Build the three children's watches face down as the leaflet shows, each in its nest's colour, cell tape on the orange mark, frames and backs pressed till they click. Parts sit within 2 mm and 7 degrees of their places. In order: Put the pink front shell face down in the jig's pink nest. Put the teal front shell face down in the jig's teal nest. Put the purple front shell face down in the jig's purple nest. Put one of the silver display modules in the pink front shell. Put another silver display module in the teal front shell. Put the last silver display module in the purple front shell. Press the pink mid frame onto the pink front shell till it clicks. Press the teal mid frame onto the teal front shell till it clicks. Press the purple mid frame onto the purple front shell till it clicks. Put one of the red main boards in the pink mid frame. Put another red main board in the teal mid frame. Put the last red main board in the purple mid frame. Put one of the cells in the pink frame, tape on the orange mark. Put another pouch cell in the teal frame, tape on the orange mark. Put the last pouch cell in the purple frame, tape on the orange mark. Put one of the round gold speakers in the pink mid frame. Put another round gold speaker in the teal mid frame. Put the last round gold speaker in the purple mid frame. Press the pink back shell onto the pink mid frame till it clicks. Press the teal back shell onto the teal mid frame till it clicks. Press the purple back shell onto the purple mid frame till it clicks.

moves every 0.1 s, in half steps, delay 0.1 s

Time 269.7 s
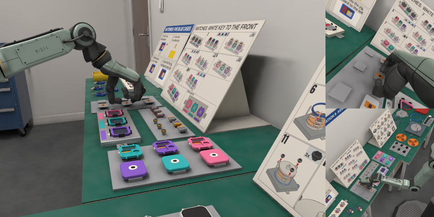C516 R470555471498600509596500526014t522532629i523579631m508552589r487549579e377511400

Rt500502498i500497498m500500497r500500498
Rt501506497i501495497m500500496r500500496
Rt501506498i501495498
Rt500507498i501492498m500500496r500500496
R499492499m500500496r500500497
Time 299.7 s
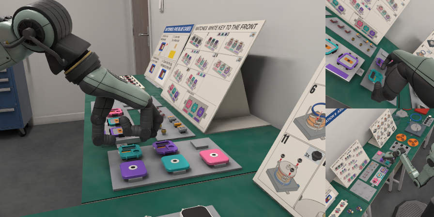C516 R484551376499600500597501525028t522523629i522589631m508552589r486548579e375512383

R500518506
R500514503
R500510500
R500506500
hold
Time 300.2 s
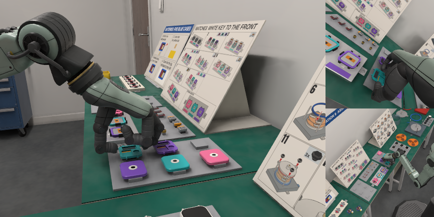C516 R484555377499600500597501525028t522523629i522589631m508552589r486548579e374513383

hold
R500500500
hold
Rt501502500i500499499
Rt501505500i500496499
Ri500495500
Rt500504500i500495500
Rt500503500i501495500
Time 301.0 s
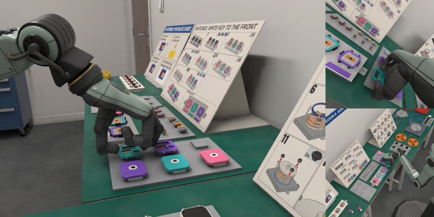C516 R484555377500600500597501525022t522528629i522585630m508552589r486548579e374513383

Rt500501499i500498499
Rt500507498i501492497m500500497r500501497
Rt501512496i502487495m500500496r500500496
Rt501514496i502486495
Rt502516495i503485494m500500496r500500497
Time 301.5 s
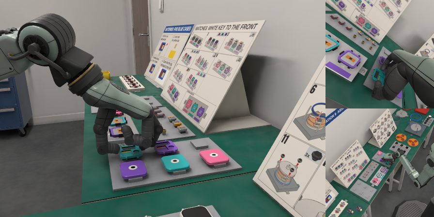C516 R484555377500600500597501525022t522527629i522584630m508552586r486549576e374513383

R500498500m500500496r500500497
R500488500m500500496r500500497
R500474506m500500496r500501497
R492466524499498499500t501516494m500500496r500501497
R484464548
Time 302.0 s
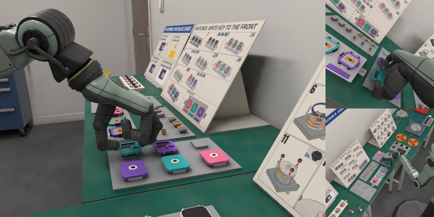C516 R484552378500600500597500525022t523527629i523584630m508552580r486549572e373513383

R478470567m500501497r500501497
R473480583
R472490590
R470496591501498501500m500501499r500502498
R472500590
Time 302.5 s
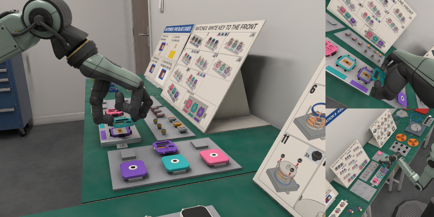C516 R477546399500600499597500526022t523527629i523584630m508553576r486550568e367513386

R472506587
R473512577
R478516564
R486522541
R494522520
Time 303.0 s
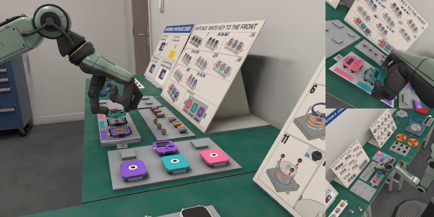C516 R471548420500600499596500527023t523527629i523584630m508554576r486552567e363514387

R498514507
R500506500
hold
R500502500
hold
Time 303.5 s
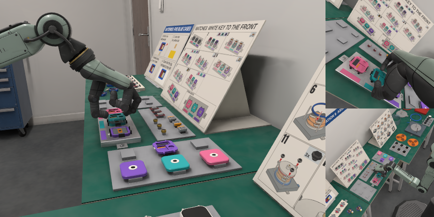C516 R470551422500600499596500527023t523527629i523584630m508554576r486552567e362514387

hold
R500502500504498499500
R500506500507498499500
R499508499
R500506500
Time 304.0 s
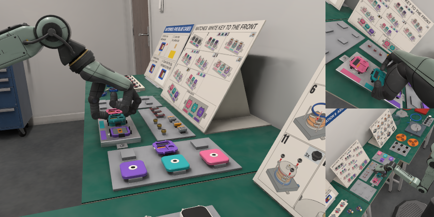C516 R470552422500600502596499527023t523527629i523584630m508554576r486552567e361514386

R500508500
R499512499
R496518498
R496524498
R496528498
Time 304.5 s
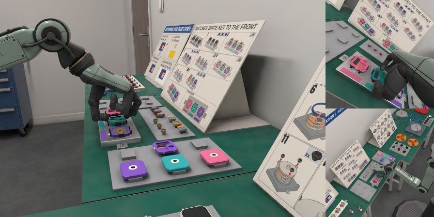C516 R470553422501600503596498527023t523528628i523585630m508554576r486552567e360513386

R496532498
hold
R496526498
R499514499
R500500500
